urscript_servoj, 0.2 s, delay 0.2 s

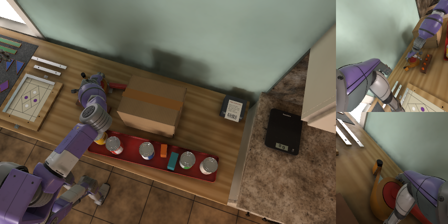R joints 107 18 -125 74 58 -32 65, 604 -52 38, -2 -3 -100, 95 32 -3, 96, tips 15 -23 117, 21 117 118, 4 117 119, -12 118 115. L joints 100 73 -52 116 94 -81 11, 439 258 370, 0 0 -100, -85 53 0, 96, tips 15 12 123, 21 -106 124, 4 -106 125, -12 -107 122. Torso joints 481. Base. Camera 178 -612 1219, 33 10 -94, 31 -95 1
servoj([1.8618, 0.3226, -2.1775, 1.2843, 1.0123, -0.5538, 1.1270]) # right
rq_move(0) # right
set_thumb([0.015, -0.023, 0.117]) # right
set_index([0.021, 0.117, 0.118]) # right
set_middle([0.004, 0.117, 0.119]) # right
set_ring([-0.012, 0.118, 0.115]) # right
servoj([1.7413, 1.2822, -0.9019, 2.0320, 1.6349, -1.4111, 0.1950]) # left
rq_move(0) # left
set_thumb([0.015, 0.012, 0.123]) # left
set_index([0.021, -0.106, 0.124]) # left
set_middle([0.004, -0.106, 0.125]) # left
set_ring([-0.012, -0.107, 0.122]) # left
set_torso([0.481])
set_base([0.000, 0.000, 0.0000])

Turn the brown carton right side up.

servoj([1.9579, 0.3617, -2.1558, 1.3744, 1.0912, -0.6147, 1.0796]) # right
set_thumb([0.015, -0.024, 0.116]) # right
set_index([0.021, 0.117, 0.117]) # right
set_middle([0.004, 0.118, 0.118]) # right
set_ring([-0.012, -0.106, 0.121]) # left
